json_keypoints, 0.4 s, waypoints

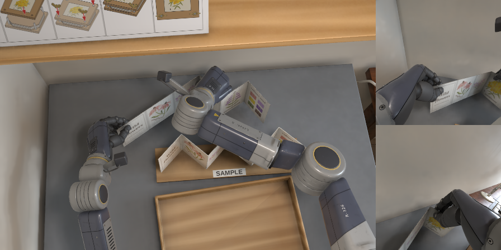R 688 -22 125, 34 4 -94, 56 -81 17, 0, tips 16 42 123, 21 53 126, 4 51 124, -13 49 121, -27 49 109. L 611 206 124, 39 -60 -70, -91 -35 -20, 0, tips 17 -43 123, 22 -54 126, 3 -51 124, -13 -48 122, -28 -50 109. Base. Camera 180 133 1229, 34 -7 -94, -20 -98 0
{"right": {"points": [647.0, -27.1, 238.1, 682.2, -14.0, 123.7, 693.3, -30.2, 127.0], "thumb": [16.1, 42.4, 123.2], "index": [21.3, 53.3, 125.7], "middle": [3.8, 51.4, 123.6], "ring": [-12.8, 48.7, 121.3], "little": [-27.2, 48.7, 108.5]}, "left": {"points": [564.2, 278.8, 207.5, 601.6, 202.7, 122.0, 619.9, 209.8, 126.0], "thumb": [16.5, -43.2, 123.3], "index": [22.0, -54.4, 125.5], "middle": [2.9, -51.3, 124.4], "ring": [-13.0, -48.3, 121.6], "little": [-27.9, -49.7, 109.5]}, "base": [0.0, 0.0, 0.000]}

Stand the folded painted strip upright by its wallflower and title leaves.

{"right": {"points": [647.2, -27.5, 241.1, 682.6, -14.5, 126.8, 693.7, -30.8, 130.1], "thumb": [19.2, 76.4, 104.2], "index": [18.9, 29.5, 113.6], "middle": [4.8, 44.3, 119.5], "ring": [-11.3, 43.6, 118.3], "little": [-27.2, 48.8, 108.6]}, "left": {"points": [619.5, 304.5, 209.5, 634.5, 221.0, 124.1, 654.0, 222.8, 128.0], "thumb": [18.5, -77.2, 103.2], "index": [18.8, -31.9, 114.4], "middle": [4.9, -42.7, 119.2], "ring": [-11.8, -44.0, 119.2]}}
